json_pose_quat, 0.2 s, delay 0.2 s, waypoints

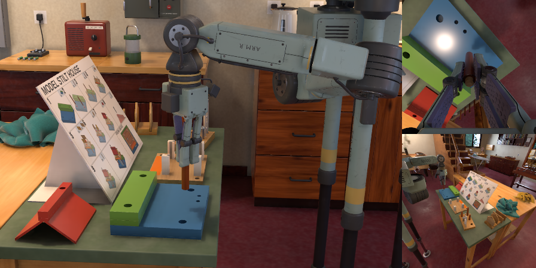R 508 287 142, 0 -1 -100, -65 76 0, 13. Base. Camera 485 1316 510, -1 -95 -30, -100 1 1
{"arm": {"position": [0.508, 0.287, 0.142], "rotation": [0.003, 0.345, -0.938, 0.003], "gripper": 0.013}, "base": [0.000, 0.000, 0.000]}

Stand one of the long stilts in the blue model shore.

{"arm": {"position": [0.510, 0.347, 0.106], "rotation": [0.000, 0.379, -0.925, -0.001], "gripper": 0.007}}
